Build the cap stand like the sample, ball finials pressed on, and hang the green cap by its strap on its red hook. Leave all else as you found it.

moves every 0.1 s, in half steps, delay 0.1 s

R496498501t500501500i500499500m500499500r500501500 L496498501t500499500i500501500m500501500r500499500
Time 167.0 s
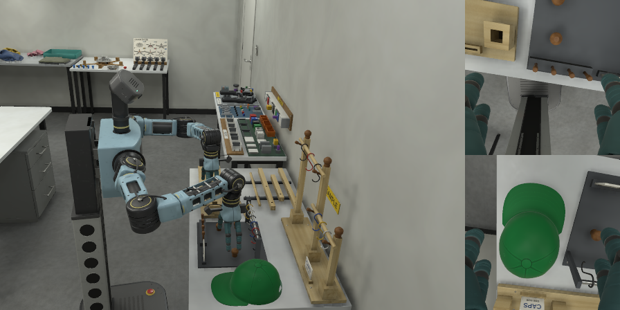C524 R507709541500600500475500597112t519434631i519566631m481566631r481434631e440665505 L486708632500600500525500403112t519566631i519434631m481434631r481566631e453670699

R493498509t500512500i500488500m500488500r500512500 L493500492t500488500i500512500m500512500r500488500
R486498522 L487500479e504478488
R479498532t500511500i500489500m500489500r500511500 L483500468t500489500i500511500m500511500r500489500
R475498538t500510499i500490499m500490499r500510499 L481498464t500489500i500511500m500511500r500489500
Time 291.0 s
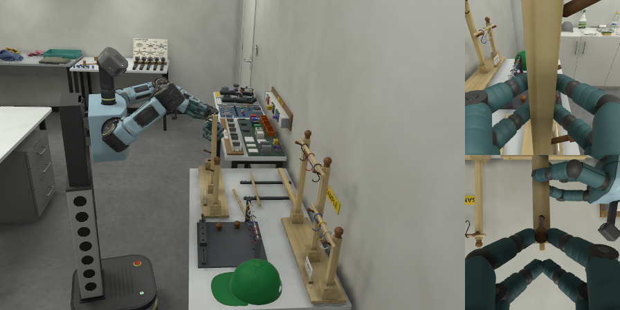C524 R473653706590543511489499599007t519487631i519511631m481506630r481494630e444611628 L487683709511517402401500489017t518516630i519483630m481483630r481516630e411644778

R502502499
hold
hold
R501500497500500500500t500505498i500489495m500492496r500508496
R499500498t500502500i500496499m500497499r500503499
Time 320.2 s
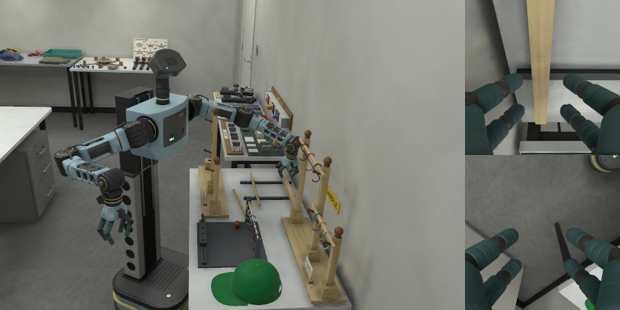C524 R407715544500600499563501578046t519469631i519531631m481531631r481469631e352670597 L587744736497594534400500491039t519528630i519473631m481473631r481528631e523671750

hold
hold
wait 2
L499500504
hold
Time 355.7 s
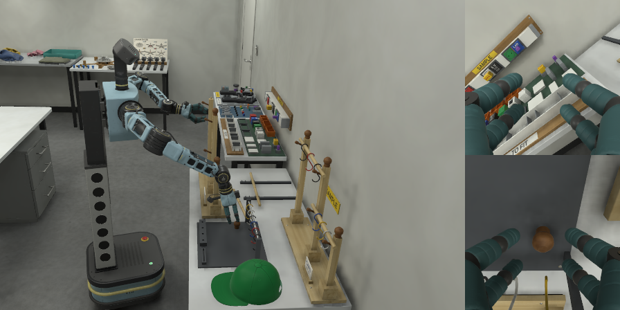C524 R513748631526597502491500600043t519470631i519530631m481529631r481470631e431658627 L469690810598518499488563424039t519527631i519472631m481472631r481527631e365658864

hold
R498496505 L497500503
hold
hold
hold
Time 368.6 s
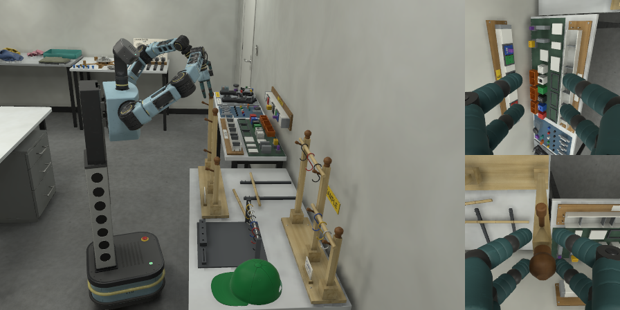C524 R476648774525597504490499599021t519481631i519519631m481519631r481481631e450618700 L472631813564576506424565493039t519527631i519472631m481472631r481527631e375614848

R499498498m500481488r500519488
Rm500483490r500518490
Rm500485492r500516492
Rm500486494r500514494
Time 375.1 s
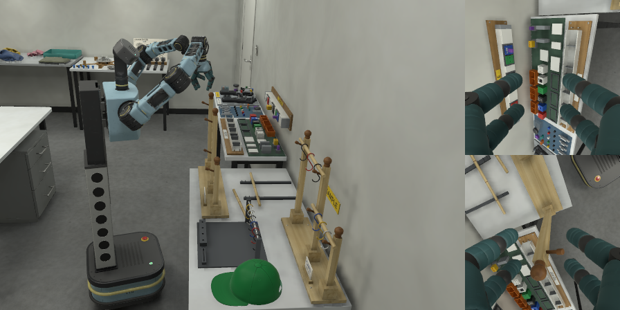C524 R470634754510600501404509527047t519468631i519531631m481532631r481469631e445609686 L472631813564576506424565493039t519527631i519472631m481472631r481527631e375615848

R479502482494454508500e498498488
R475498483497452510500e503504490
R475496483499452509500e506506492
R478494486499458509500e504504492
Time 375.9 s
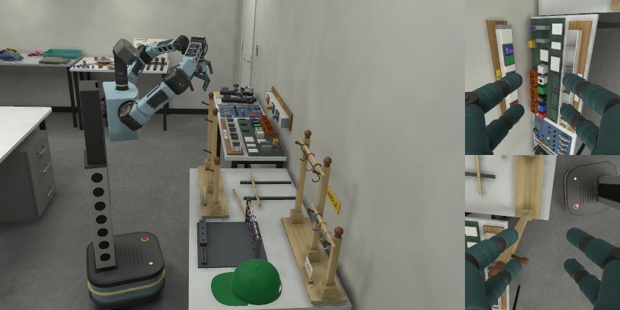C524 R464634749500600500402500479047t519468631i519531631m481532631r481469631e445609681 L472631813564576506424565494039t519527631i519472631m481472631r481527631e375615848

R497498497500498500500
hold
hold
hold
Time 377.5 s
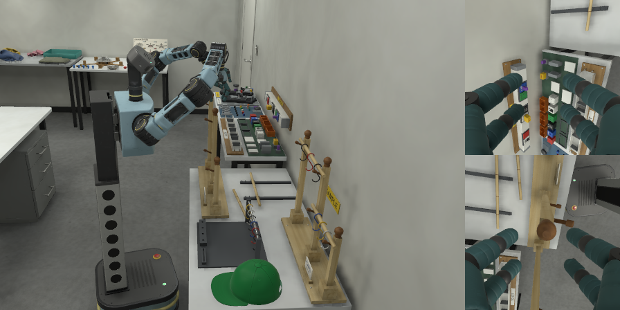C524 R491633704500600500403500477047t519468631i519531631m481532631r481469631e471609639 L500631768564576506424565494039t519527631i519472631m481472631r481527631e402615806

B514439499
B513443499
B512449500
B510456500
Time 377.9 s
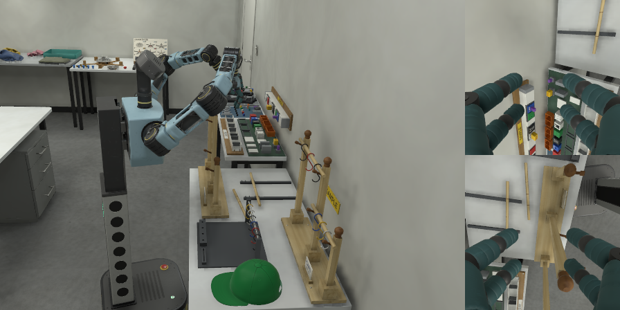C524 R506633681500600500403500478047t519468631i519531631m481532631r481469631e485609616 L514631744564576506424565494039t519527631i519472631m481472631r481527631e416615783

B508465500
B506474499
B504485500
B501494500
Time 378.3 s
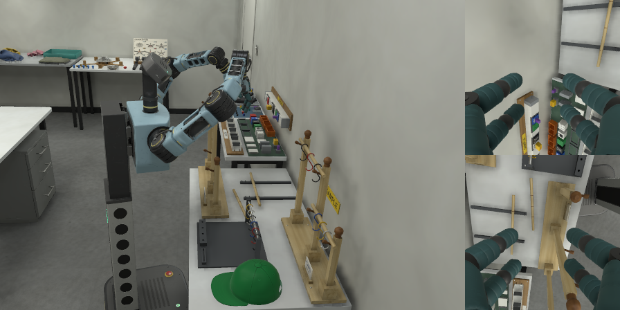C524 R513633668500600500402500478047t519468631i519531631m481532631r481469631e493609602 L522631732564576506424565494039t519527631i519472631m481472631r481527631e425615769

hold
hold
hold
hold
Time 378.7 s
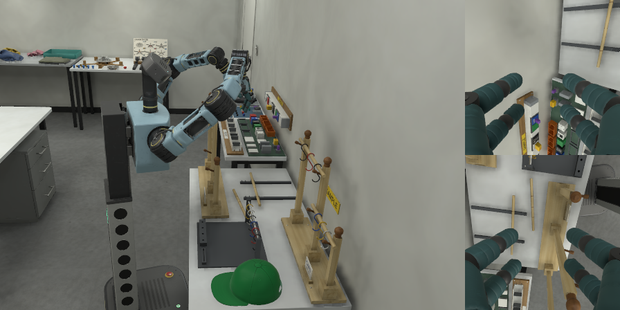C524 R513633669500600500403500478047t519468631i519531631m481532631r481469631e494609601 L521631733565576505424565494039t519527631i519472631m481472631r481527631e425615768

R502504495t500502500i500499500m500498500r500501500 L502502493t500499500i500501500m500501500r500499500
R502524499t500508500i500492500m500492500r500508500 L506522494501500502500t500496500i500505500m500505500r500495500
R501548504t500504499i500494499m500494499r500506499 L511548494500498506500
R505584509t500504500i500496500m500495500r500504500 L522584490501498510500t500496500i500505500m500505500r500495500
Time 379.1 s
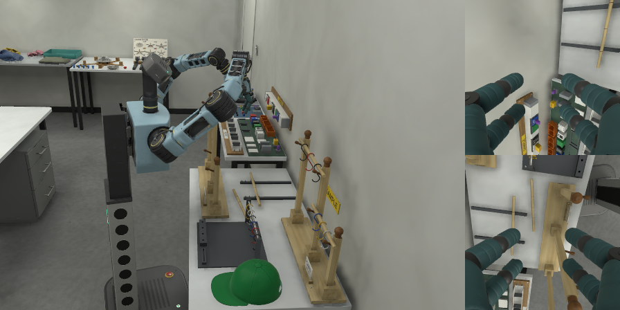C524 R513635669500600500402500478039t519473631i519528631m481528631r481472631e494609601 L522633732564577506424564494034t519525631i519475631m481474631r481525631e426615768

R510612511t500505500i500495500m500494500r500505500e526536485 L531610485500496513500t499500500i500501500m500501500r500499500e539518495
R513632514e530540488 L536628481501496515500t500493498i500512497m500512497r500488497e546520493
R513638514t500505500i500495500r500505500e528544490 L536636481501496516500t500498500i500502500m500502500r500498500e551522489
R512640515t500503499i500496499m500495499r500504499e530548496 L533638480501498516500t500492498i500512496m500512496r500488496e556526485
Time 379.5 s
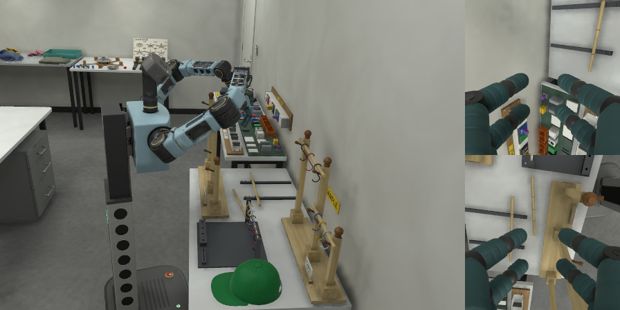C524 R515654671500600500402500478029t519478631i519523631m481522631r481477631e498615598 L528651730558581507419558492023t518520630i519481630m481481630r481519630e431618767

R512640515t500506498i500491497m500490497r500509497e530550500 L532638483500498517500t500502501i500498501m500498501r500502501e561532481
R512640515t500501500i500499500m500499500r500501500e528550507 L532636483500498517500t500501501i500497501m500497501r500504501e565536480
R512640515t500499501m500502501e527550512 L532638483500498517500i500494502e566540477
R512640515e526552514 L530640483500498519500t500501501e567546473
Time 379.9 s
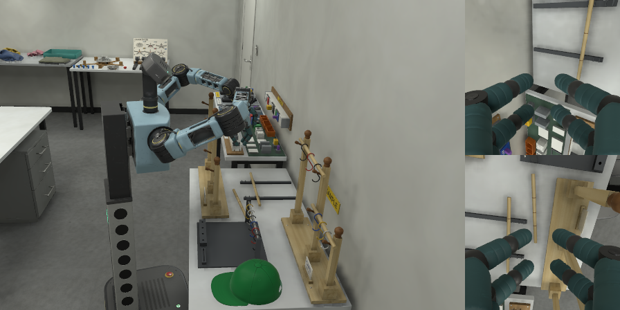C524 R518677674500600500402500478020t519482630i519518630m481517630r481482630e503622598 L534674727549587509414550491022t518520631i519482630m481482630r481518630e441622764

R512638515e524556519 L528640484498498520500e566552471
R512640515e523558524 L525640485498498520500e565558467
R513640514m500501500e521560529 L523640488498498518500e560564467
R513640514502502499500e519562531 L519640489498500518500e558570465
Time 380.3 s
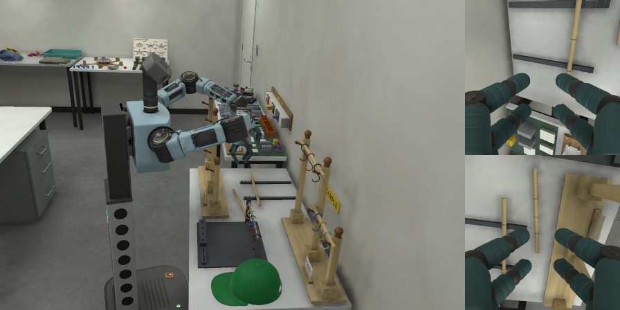C524 R520701676500600500403499478024t519480631i519520631m481520631r481480631e507631601 L538698725539592509409539490024t518521631i519480631m481480631r481520631e452630760

R513640514e516566535 L518642492498500518500e555576462
R512638517e513570538 L516642497496500518500e548582462
R512640515e508574542 L513642502495502516500e543588464
R512638515e504576543 L510638518495506510500e526590478
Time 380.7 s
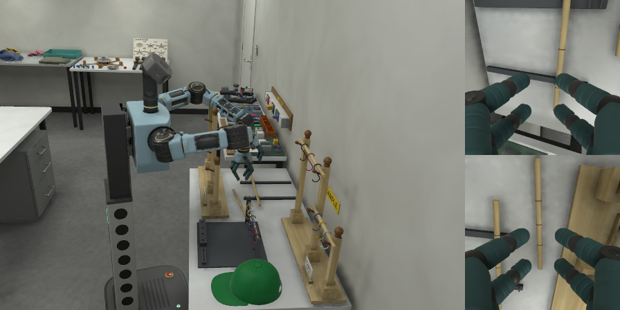C524 R523724679499600500402499478024t519480631i519520631m481521631r481480631e510642607 L542722723528596507405529489025t518521631i519480631m481480631r481521631e461642754

R511634513e502576544 L506632530493508504500e515586488
R508614510 L502612529496508499500
R504588507 L499588522
R503552501 L499552511
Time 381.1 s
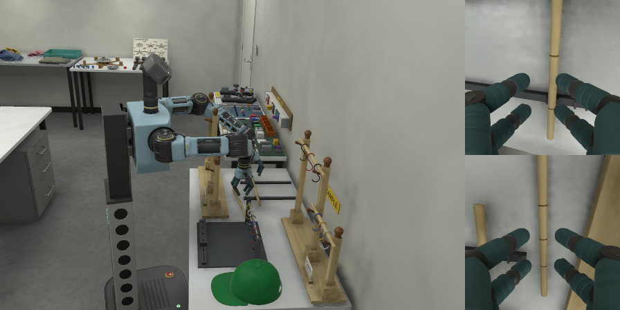C524 R524746681499600500402499478024t519480631i519520631m481521631r481480631e511654614 L543743727525597503403525492025t518521631i519480631m481480631r481521631e464655751

L499526503499500498500
hold
L497500499
hold
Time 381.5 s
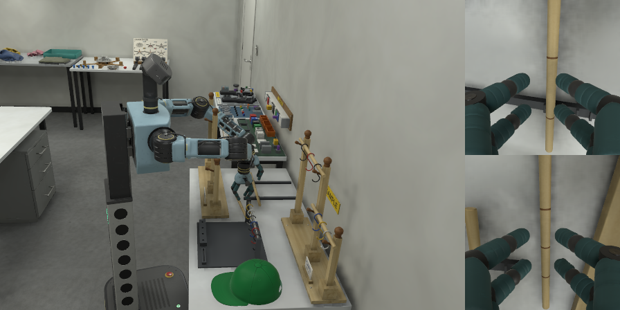C524 R525750681500600500402500478024t519480631i519520631m481521631r481480631e510658615 L543748728526597503404526492025t518521631i519480631m481480631r481521631e464660750

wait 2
R498498501
R497498503 L496496501
L497496503
hold
L498498501
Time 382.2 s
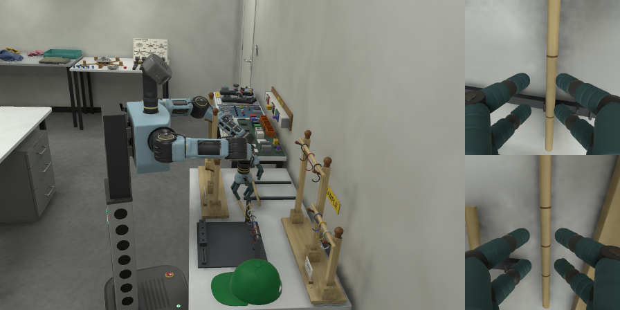C524 R525750682500600500402500478024t519480631i519520631m481521631r481480631e510658616 L543748728526597503404526492025t518521631i519480631m481480631r481521631e464660750

hold
hold
R495516498 L497516499
R493532498500498500500 L496532501
R492544496 L496546501
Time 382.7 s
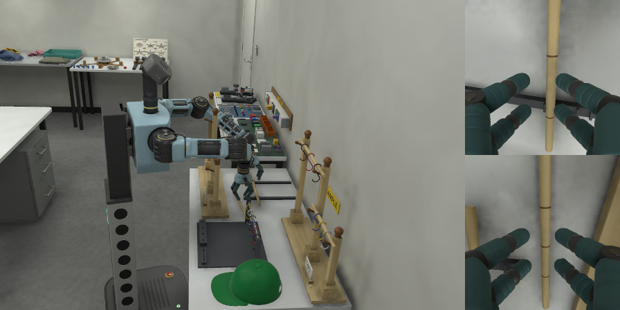C524 R524752682500600500402500478024t519480631i519520631m481521631r481480631e510658616 L543749729526597503404526492025t518521631i519480631m481480631r481521631e464660750

R495548498 L496548499
R497544497 L497544499499498498500
R497536497 L497536499
R497524499 L497524499
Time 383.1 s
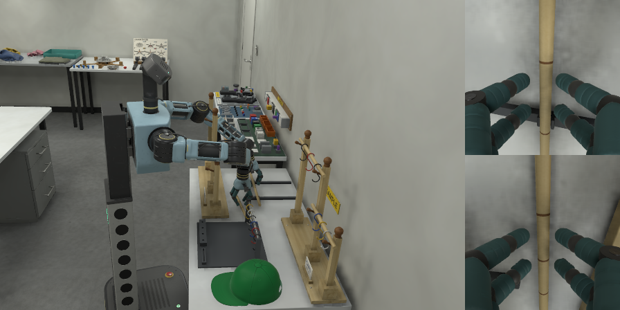C524 R524759682500600500403500478024t519480631i519520631m481521631r481480631e510663617 L543757729526597502404526492025t518521631i519480631m481480631r481521631e465665748

hold
hold
hold
hold
Rt500505500i500496500m500494500r500504500 Lt500494499i500504500m500504500r500496500
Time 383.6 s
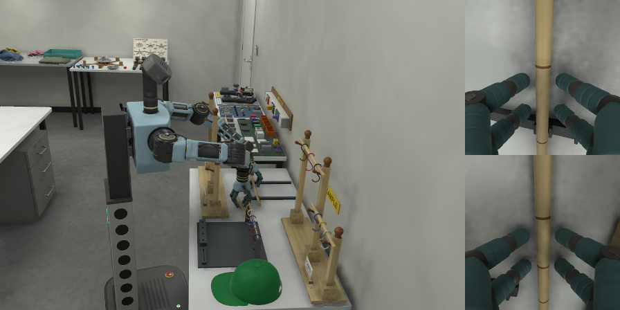C524 R524761682500600500403500478024t519480631i519520631m481521631r481480631e509665618 L543759729526596502404526492025t518521631i519480631m481480631r481521631e465668747

hold
Rt500505500i500496500r500505500 Lt500495500i500505500r500496500
Rt500505500i500496500m500494500r500505500 Lt500496500i500505500m500504500r500496500
Rt500505500i500496500m500494500r500504500 Lt500496500i500504500m500504500r500496500
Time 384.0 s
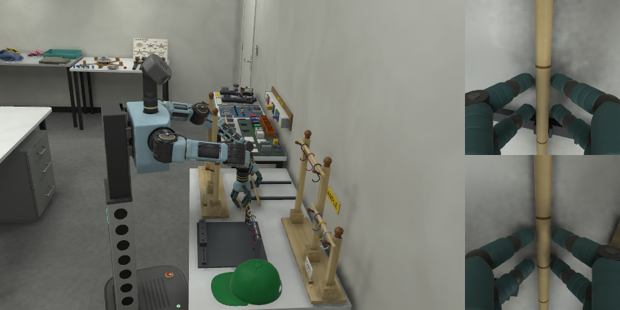C524 R524761682500600500403500478016t519485631i519516631m481515631r481484631e509665618 L543759729526596502404526492015t518515631i519484631m481484631r481517631e465668747

Rt500505500i500496500r500504500 Lt500495500i500504500r500496500
Rt500501500i500496500m500500499r500499500 Lt500501500i500499500m500504500r500496500
Rt500504498i500496498m500494497r500505498 Lt500501500m500499500r500496500
Rt500508496i500488495m500486494r500512495 Lt500497499i500504499m500503499r500498499
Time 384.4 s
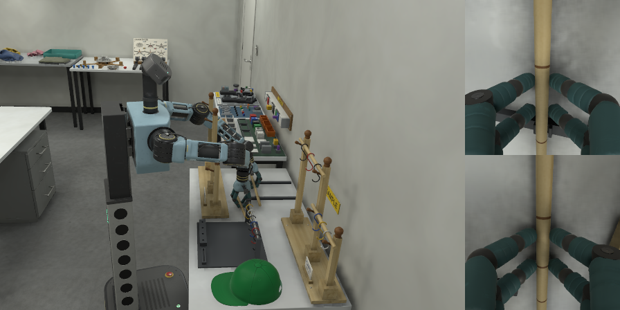C524 R524761682500600500403500478011t519487632i519514631m481514632r481486631e509665618 L543759729526596502404526492012t518514631i519485631m481486631r481513631e465668747

Rt500513494i500482491m500480491r500519491 Lt500491497i500512496m500510496r500490496
Ri500482491m500480490r500519491 Lt500487494i500519492m500518492r500484492
Ri500482492m500481491 Lt500486494i500520491m500519491r500481491
R497494499r500518492e499490503 L496494499
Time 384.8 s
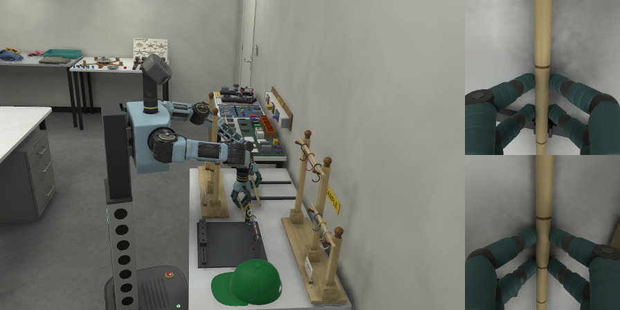C524 R524762682500600500403500478008t519489630i519513630m481512631r481488630e509665618 L543759729526596502404526492008t518512630i519487631m481487631r481512630e465668747

R497484499 L496484499r500483492
R497466499 L496466499t500488495
R497446499 L497446499
R495422491501500496500 L514426497500498500500
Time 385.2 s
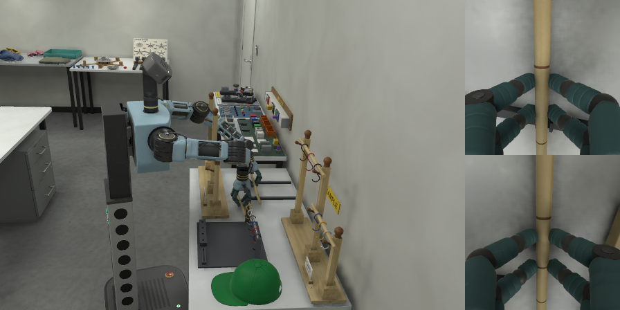C524 R524759682500600500403500478008t519489630i519513630m481512631r481488630e509663618 L543756729526596503404526492008t518511630i519487631m481487630r481512630e464666748

R492400482501502491500 L539412497501494497500e515466482
R487384469502504487500 L554398496501492496500e520464472
R484374459503506484500 L548382498501490496500e512454481
R480370454502506482500e495408436 L528368503500490494500e498440501
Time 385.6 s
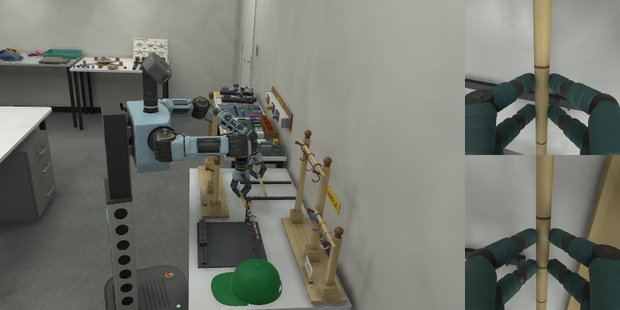C524 R523742679505600501402506479008t519489630i519513630m481512631r481488630e511653612 L549742729527596504405528489008t518511630i519487631m481487630r481512630e466660748

R477368453502506480500e486408435 L503360509500492494500e487426524
R477366453502506480500e480412435 L479360513501494496500
R477368453502508480500e474422437 L461362516501494497500
R477368453502508480500e469428435 L449364518
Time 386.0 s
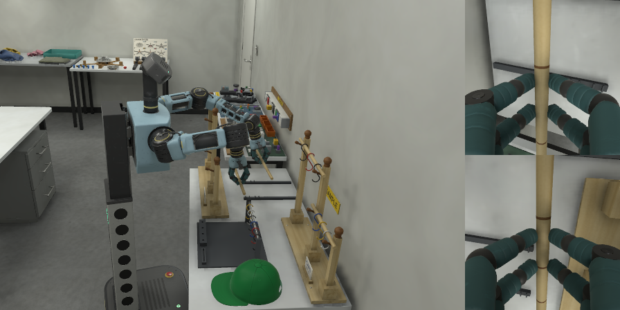C524 R520721671517599503403517483008t519489630i519513630m481512631r481488630e509638600 L550719730530595505406531485008t518511630i519487631m481487630r481512630e464648750

R479368450502508480500e465434434 L443366518499496498500
R477368451502506480500e461440435 L436368518
R477368451502506480500e457446437 L430370518500498500500
R466372457501502485500e456454441 L426374519
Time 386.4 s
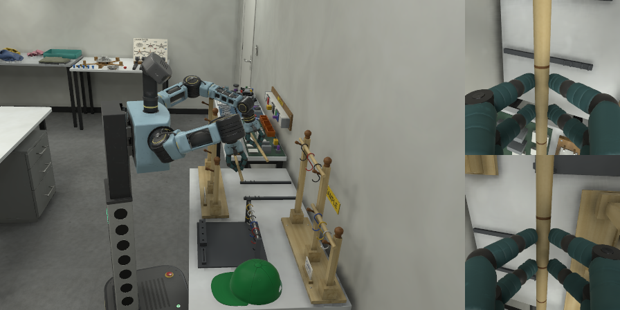C524 R517699663528596504405528487008t519489630i519513630m481512631r481488630e503626589 L541697733532595506407532483008t518511630i519487631m481487630r481512630e455635759

R449378463501494491500e456462445 L422376520500498500500
R425392473499484503500e462470456 L420378519
R402412485498474513500e469474472 L418380520500500500500
R386438507498474518500 L414382521
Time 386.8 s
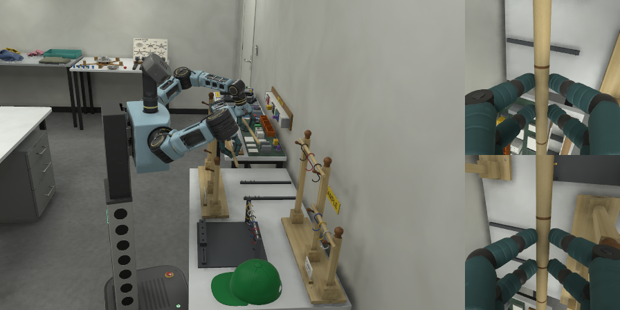C524 R508680658532595506407532483008t519489630i519513630m481512631r481488630e496619579 L529677736532594506407533482008t518511630i519487631m481487630r481512630e443626765

R377466530499480515500 L412386520
R380502552498490507500 L408388521
R390534568499504498500e496450611 L404392522501500502500
R409566574501516491500e489450639 L400394524500502500500
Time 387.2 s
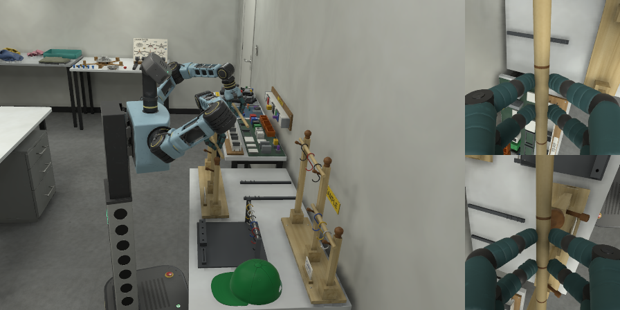C524 R489675663525596508407527474008t519489630i519513630m481512631r481488630e494614582 L514658740533594506407533482008t518511630i519487631m481487630r481512630e431621770

R432590572503526484500e478456658 L396396523
R462592562502528482500 L391404523500504500500
R497574546504522486500 L384412521501504502500
R515548526504514492500 L379440518501506502500i500520490
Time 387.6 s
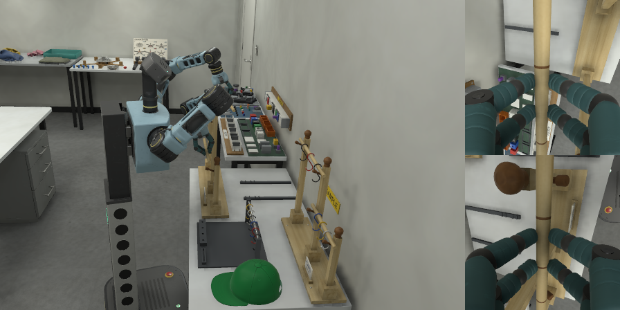C524 R479688674535594504407535486008t519489630i519513630m481512631r481488630e491606606 L497641744534594506407534484008t518511630i519487631m481487630r481512630e419620773

R517526511503506497500 L376480515501510502500e416538527
L390526512501510502500
L415566510501510502500
L448584507501508502500
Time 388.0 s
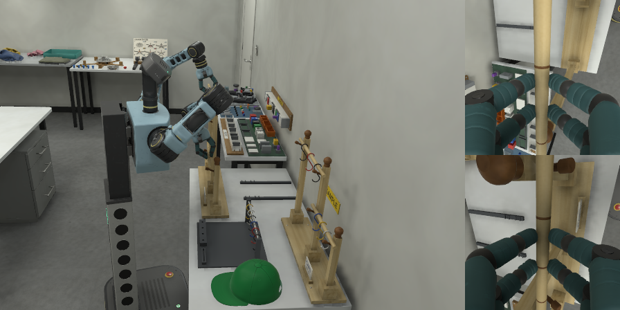C524 R482693677537593504408537491008t519489630i519513630m481512631r481488630e491607613 L478638747534594504407535488008t518511630i519487631m481487630r481512630e405625778

L480582505
L500562500
L505534496
hold
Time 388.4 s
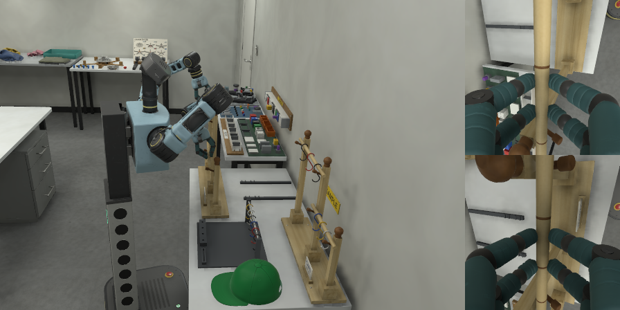C524 R482693677537593504408537491008t519489630i519513630m481512631r481488630e491607613 L475651749534594504406534491008t518511630i519487631m481487630r481512630e399635781

hold
hold
hold
hold
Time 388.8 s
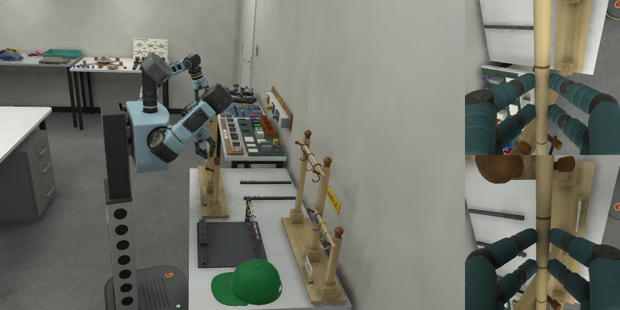C524 R482693677537593504408537491008t519489630i519513630m481512631r481488630e491607613 L475652748534594504406534491008t518511630i519487631m481487630r481512630e399636781

hold
hold
R499500496 L498500494
hold
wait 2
